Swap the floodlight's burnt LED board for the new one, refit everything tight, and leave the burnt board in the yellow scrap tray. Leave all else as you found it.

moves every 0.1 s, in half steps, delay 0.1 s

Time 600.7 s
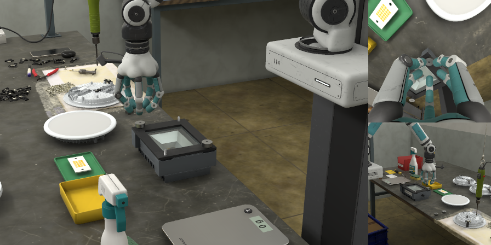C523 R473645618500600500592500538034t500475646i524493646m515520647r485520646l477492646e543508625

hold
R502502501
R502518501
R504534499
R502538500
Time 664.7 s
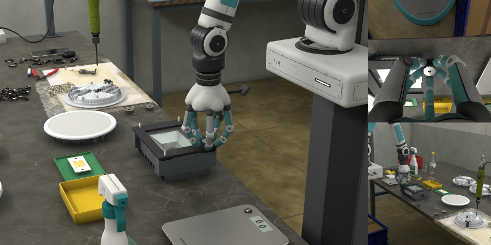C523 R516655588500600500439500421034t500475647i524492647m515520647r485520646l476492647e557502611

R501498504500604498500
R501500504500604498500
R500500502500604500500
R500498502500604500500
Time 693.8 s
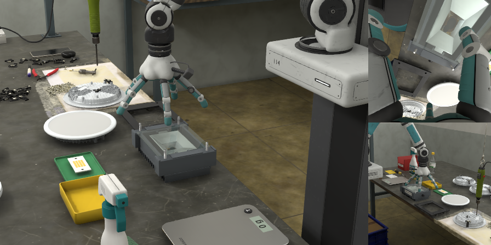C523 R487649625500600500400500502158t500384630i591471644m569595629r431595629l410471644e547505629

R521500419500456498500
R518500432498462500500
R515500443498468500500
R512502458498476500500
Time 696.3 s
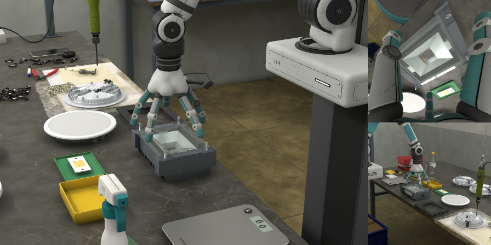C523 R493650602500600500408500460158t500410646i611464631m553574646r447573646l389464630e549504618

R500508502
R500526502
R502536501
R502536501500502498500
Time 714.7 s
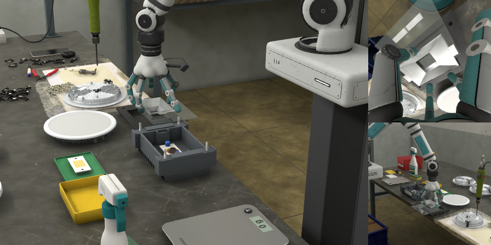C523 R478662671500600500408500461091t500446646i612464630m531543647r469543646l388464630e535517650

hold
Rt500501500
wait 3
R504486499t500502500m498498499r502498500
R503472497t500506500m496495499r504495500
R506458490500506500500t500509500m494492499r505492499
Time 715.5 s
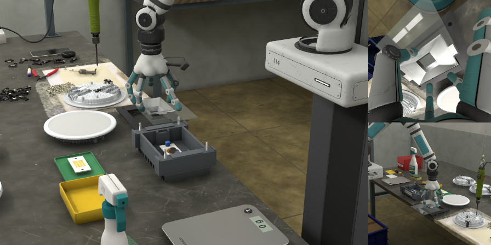C523 R479660671500600500408500461088t500448646i613463629m531542646r469542646l387463629e535516650

R508448482500510500500t500511496m493491495r506491495
R510456467500512500500t500511492m493491492r507491491
R514472449500514500500t500511489m494492490r506491490
R520486429500516500500t500510490m495492491r506492491
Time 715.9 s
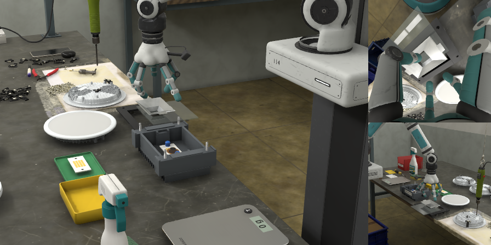C523 R480651665500600500405500468060t500462641i613463629m522531640r478531640l387463629e541510646

R522494414500516500500t500510494m494492494r506492494
R525498408500518500500m494491497r506492497
R524498406498520500500m494492499r506492499
R526498403498520500500t500503500m494492500r506492500
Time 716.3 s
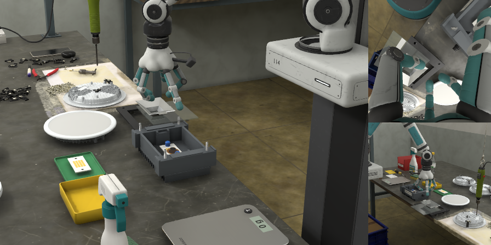C523 R485650646500600501402500481037t500473633i613463629m515521633r484521633l387463629e545506638

R526498403498520500500t500503500m497496500r503496500
R526500405498520499500t500504500m497496500r503496500
R524500406500520498500t500504500m498497500r503497500
R525498408500518500500t500506500r502497500
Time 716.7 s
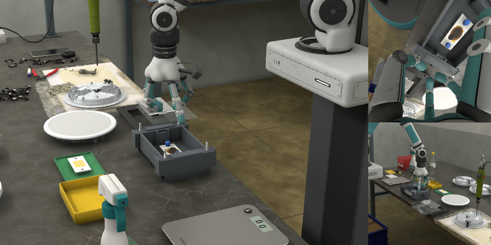C523 R491650625500600500400500497025t500477633i613463629m511515633r489515633l387463629e548504629

R525498409498518500500t500505500
R521500419498518500500t500505500
R520504429498514500500t500502498i499500501m498497498r502497498l501500501
R517508442498512500500t500501500i499500500m500499500r500500499l500501500
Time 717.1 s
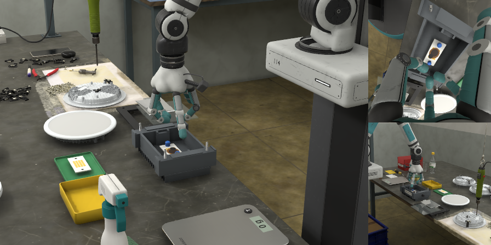C523 R495650605500600501401500510017t500483633i613463629m510513633r491513633l387463629e551503620

R513510454498510500500t500501500r500501500l500501500
R509512469498508500500i500500499r499501501l500500499
R506514482498506499500i504499496m500501500
R502510493i504499496
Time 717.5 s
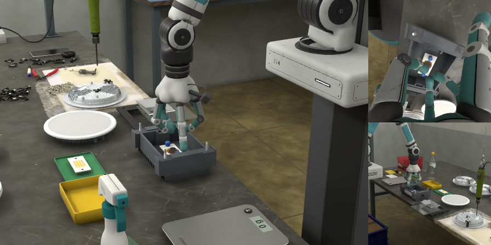C523 R498653596500600501401500517016t500484632i609464633m510512633r491513632l388464629e550504615

Rl500500501
R502498501i504499496l499500500
Ri504499496
hold
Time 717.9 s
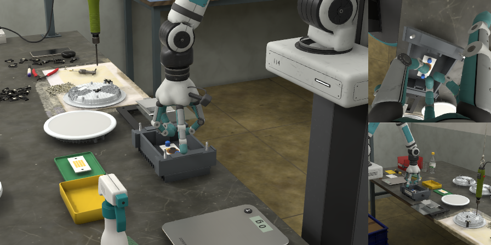C523 R498654595500600500402500518016t500484632i610464632m509513633r490513633l386463629e549505614

Rl499499499
R499498502
R499498504l498499498
hold
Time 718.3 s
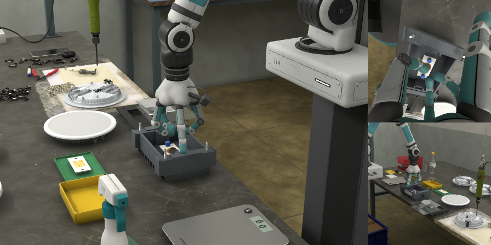C523 R498654595500600500402500518016t500484632i610464632m509513633r490513633l387463629e549505614

hold
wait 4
R500510502
R500522502500500502500
R500528502501500504500
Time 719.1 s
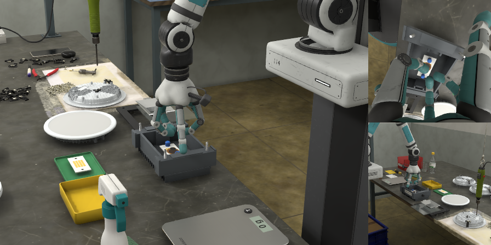C523 R498655596500600500402500518016t500484632i610464632m509513633r490513633l387463629e548506614

R502532501501500506500
R502540501501500506500
R502544501499500506500
R500538500
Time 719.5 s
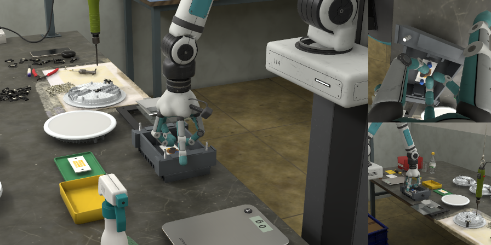C523 R498663596497600501402497518016t500484632i610464632m509513633r490513633l387463629e543509611

R502526501500500502500
R500512502
R500502502
hold
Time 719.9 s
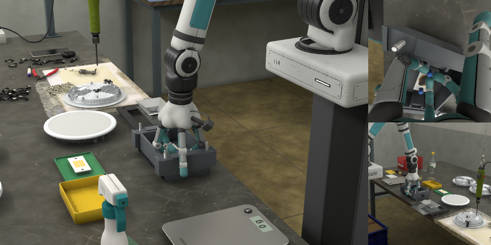C523 R498669596495600501402495518015t500484632i610464632m509512632r490513633l387463629e539513609

hold
Rt500503501i503499497m498498501r502497500
Rt500504497i502499498m498497498r503496497l501500501
Rt500514488i499500500m492489490r509488489l503501503
Rt500517485i495501504m490486486r510486486l507503507
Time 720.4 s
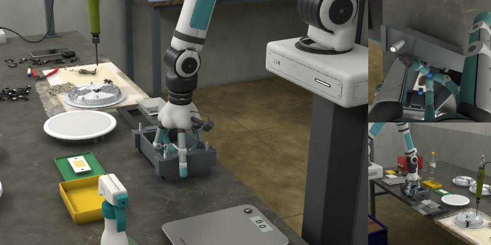C523 R498669595495600501402495518010t500487631i610464632m507510632r492511632l387463629e539513609

Rt500512491i492503507m493490491r507490491l508503507
Rt500509494i494502505m494493494r505493494l507502506
Ri496501503l506502505
Rt500508495m495494495r505494495l506502505
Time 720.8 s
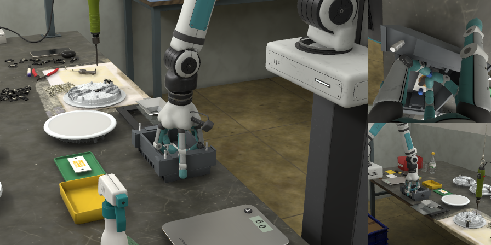C523 R498669595495600501402495518008t500488631i602467639m507510631r493510631l395466636e539513609

Rt500508494
Rt500512490m492490491r507490491l503501502
Rt500517485m490486486r510486486
R500498502t500519482m488484483r511484484l502501502
R500494502t500516485m490487486r510487487l504501503
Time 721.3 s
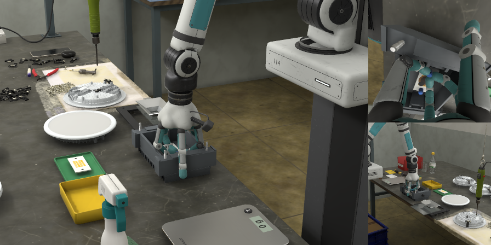C523 R498669595495600501402495518008t500488631i600467640m507510631r493510631l399467639e539513609

R500492502r509487487l503501502
R500490502t500518482m489485483r511485484l503501502
R500488502t500520479m488483481r512484482
R500492500t500522477m487482479r513482480
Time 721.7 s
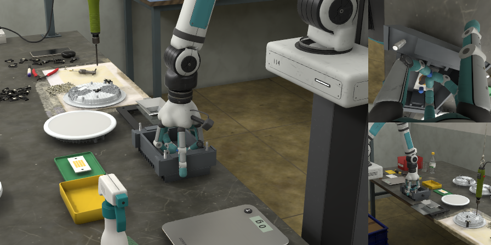C523 R498668596495600501402495518008t500489631i600467640m507510631r493510631l401467640e539513610

hold
hold
R500498502
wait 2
R500488502
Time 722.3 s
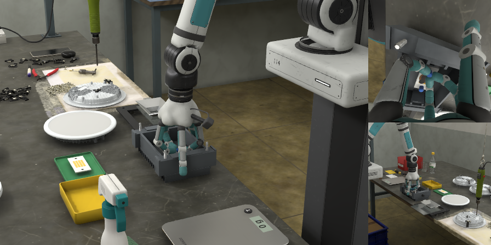C523 R498667596495600501402495518007t500489631i600467640m507510631r493510631l402467641e540512610

R500476502
R500466502
R502460501500500500500t500519480i499501501m488483481r512484483
R506458499t500516484m490486485r510487487l498500499
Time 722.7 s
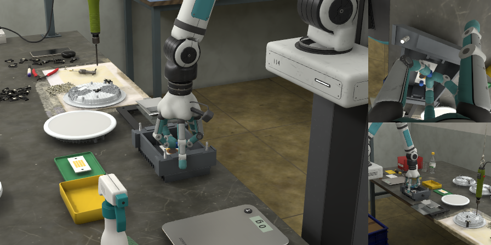C523 R498662596495600501402495518007t500489631i600467640m507510631r493510631l403468642e543509611

R510462491500500498500t500516485m490486486r509488488
R516476482499500496500
R524488472
R531496466499500496500
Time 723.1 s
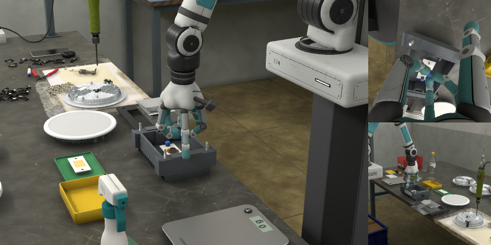C523 R500655592496600501402496518007t500489631i599468641m507510631r493510631l402468641e550505612

R535500465499500496500
R528506471499500496500
R520510481
R510518491
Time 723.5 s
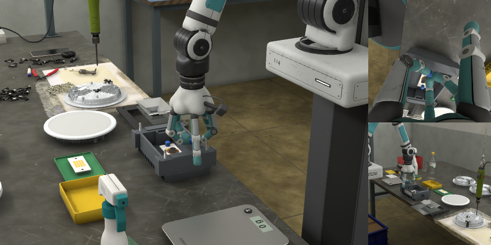C523 R507656585499600501402499518007t500489631i599468641m507510631r493510631l402468641e552505609

R504524499500500498500
R500520502
R500512502l499500499
R500504502498500500500
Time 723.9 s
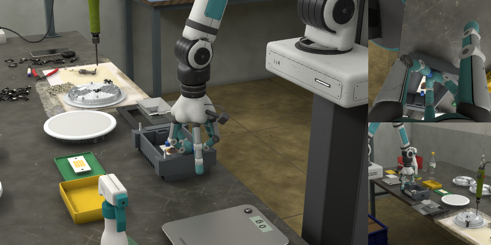C523 R508661584500600501402500518007t500489631i599468641m507510631r493510631l402468641e549507606

hold
Rt500518483i500500499m489485484r511486486
Rt500520480m488483481r512484484
Rt500517484m490486485r510487487l497499498
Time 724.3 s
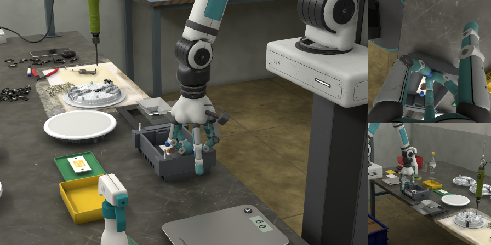C523 R507661584500600500402500518007t500489631i598469641m507510631r493510631l405469643e548508606

Rt500506495m496495495r504495496l499499499
Rt500499500i504499498m500500501r500500501l499500500
Rm500501500r500501500
Rt500499500m501501500r499501500
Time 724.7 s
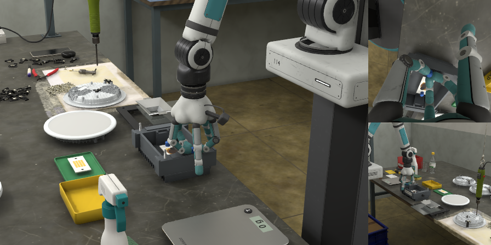C523 R507661584500600500402500518008t500488631i595469643m507510632r493510632l406470644e548508606

hold
Rt500497500i503499498m502503500r498503500l496499498
Rt500496500m502503500
hold
Ri506498495l494497495
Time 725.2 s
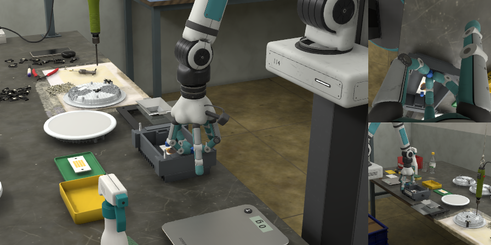C523 R508661584500600500402500518015t500484632i601468639m509513632r490512632l402469641e548508606

R500494502m501501501r500501501l489496491
R500474502t500500501i504498497l490496493
R501456504500498500500i509497492l492497493
R497460511500488500500l490497492
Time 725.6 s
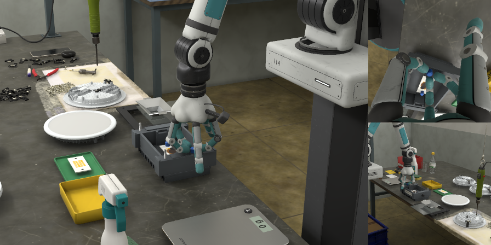C523 R507659584500600500402500518019t500483632i603467638m510514632r490514632l397467638e550506607

R490474519500474500500i505498495
R483484531500460500500i504499497
R475490543500446500500i502499498l498499498
R467494557500434500500
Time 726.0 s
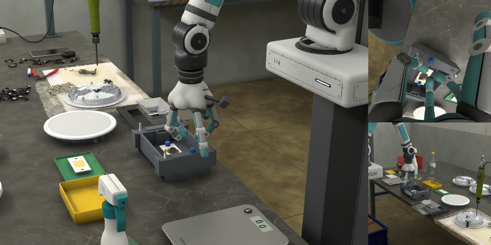C523 R505653588500600500400500499019t500483633i611464631m510514633r490514633l388464630e554503611

R462496565500426500500
R464498564500426500500
R467500557502430500500
R473502550502440501500
